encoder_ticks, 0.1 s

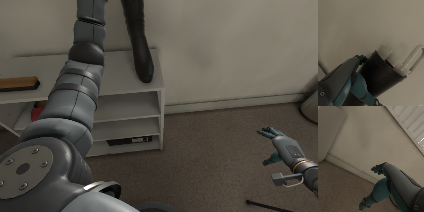R joints 56 48 -82 88 -140 12 -150, 551 -113 506, 33 24 -91, 74 53 41, 96, tips 15 -12 123, 21 106 124, 4 106 125, -12 107 122, -28 104 102. L joints 85 46 -14 66 5 -74 95, 577 549 1008, 96 10 -27, 9 -100 -3, 96, tips 15 28 114, 21 -121 114, 4 -122 115, -12 -122 111, -29 -118 91. Torso joints 395. Camera 115 49 1032, 51 40 -76, 62 -79 0
2689,2597,1111,3047,460,2181,342,96,15,-12,123,21,106,124,4,106,125,-12,107,122,-28,104,102,3019,2573,1889,2804,2106,1210,3123,96,15,28,114,21,-121,114,4,-122,115,-12,-122,111,-29,-118,91,395

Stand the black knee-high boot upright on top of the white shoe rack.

2689,2598,1111,3047,460,2181,342,96,15,-12,123,21,106,124,4,106,125,-12,107,122,-28,104,102,3001,2587,1900,2841,2117,1187,3123,96,15,29,113,21,-121,115,4,-122,114,-12,-122,111,-28,-119,91,395
